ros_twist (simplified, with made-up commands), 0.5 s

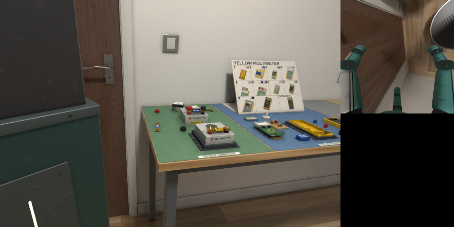R 344 -162 211, 34 -21 -92, -30 90 -31, 148, tips 0 -85 152, 73 42 152, -73 42 153. Base. Camera -470 16 352, 67 -66 -34, -69 -72 3

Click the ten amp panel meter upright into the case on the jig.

twist: {linear: {x: 0.000, y: 0.000, z: 0.000}, angular: {x: 0.00, y: 0.00, z: 0.00}}
gripper: {position: 0.148}
thumb: {thumb_x: 0.000, thumb_y: 0.000, thumb_z: 0.000}
index: {index_x: 0.000, index_y: 0.000, index_z: 0.000}
middle: {middle_x: 0.000, middle_y: 0.000, middle_z: 0.000}
cmd_vel: {linear: {x: 0.073, y: -0.007}, angular: {z: -0.374}}
